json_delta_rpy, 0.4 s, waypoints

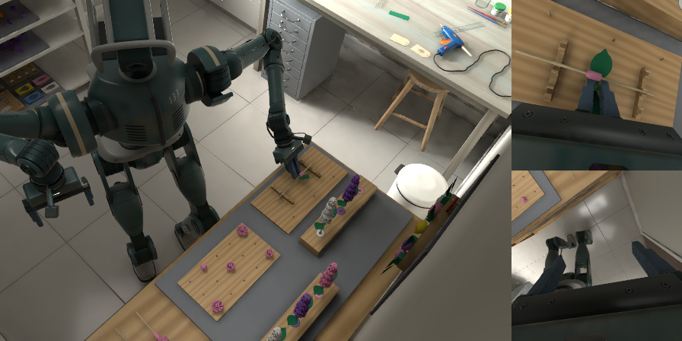R 313 -314 385, 0 0 -100, 0 -100 0, 110. L 314 416 45, 57 11 -81, 34 -93 12, 11. Base. Camera 980 -279 1369, -46 35 -82, 51 85 8

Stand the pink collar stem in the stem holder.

{"right": {"position": {"x": 0.1, "y": 0.0, "z": 0.0}}, "left": {"position": {"x": 1.1, "y": -0.9, "z": -6.2}, "rotation": {"roll": 1.2, "pitch": 9.1, "yaw": -0.7}, "grip": 0.08}, "base": {"forward": -0.2, "left": 0.0, "turn_left": 0.0}}
